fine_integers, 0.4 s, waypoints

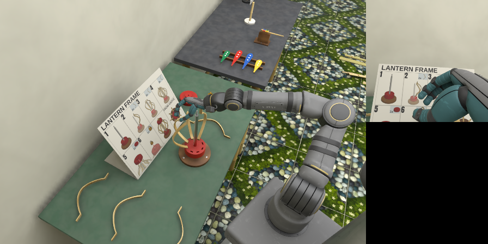R 539 52 302, 20 66 -72, 98 -12 16, 15, tips 13 26 104, 20 53 105, 6 53 106. Base. Camera 49 503 1066, 46 -44 -77, -69 -72 0
53924,5185,30190,-19030,-17977,-9124,1529,1293,2551,10426,2023,5343,10528,596,5337,10552,0,0,0

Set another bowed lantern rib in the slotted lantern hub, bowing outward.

46880,16788,21149,-20142,-21789,-4154,1516,1281,2516,10426,2022,5348,10527,593,5308,10551,-7,5,0
